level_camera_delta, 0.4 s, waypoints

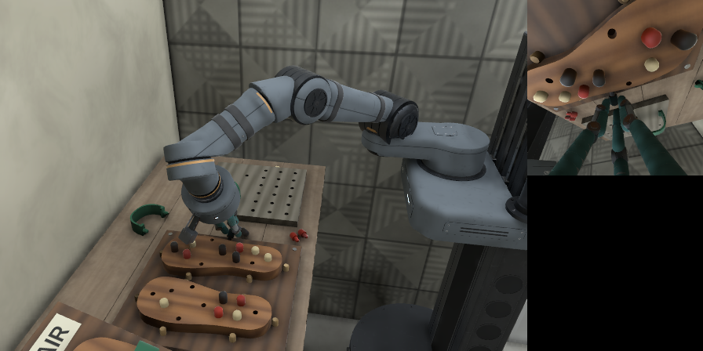R -73 610 746, 17 86 48, -96 25 -12, 19. Camera 648, 0 54 84, 100 0 0

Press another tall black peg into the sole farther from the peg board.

R497493491488500505498
